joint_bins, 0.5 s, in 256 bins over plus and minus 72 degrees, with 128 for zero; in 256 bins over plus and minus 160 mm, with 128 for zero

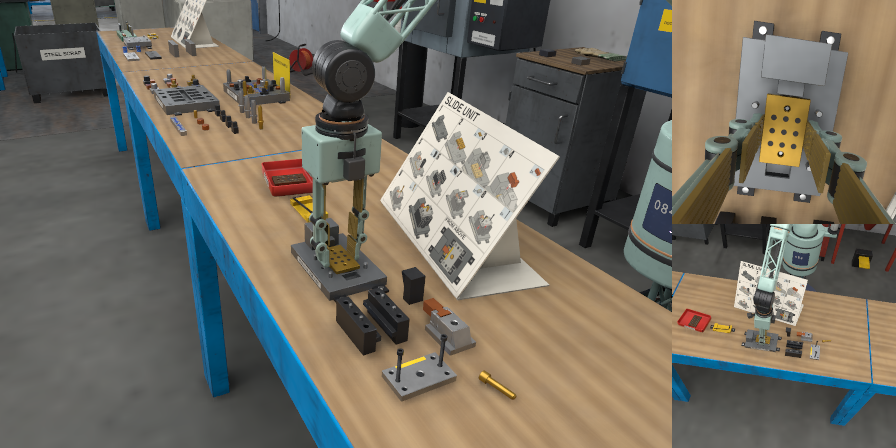R joints 10 54 85 -1 40 81, 910 -153 48, 0 -1 -100, -100 0 0, 49. Torso joints 165. Camera 1316 643 580, -40 -79 -47, -90 44 1

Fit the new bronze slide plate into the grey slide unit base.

128 128 128 128 128 128 89 128
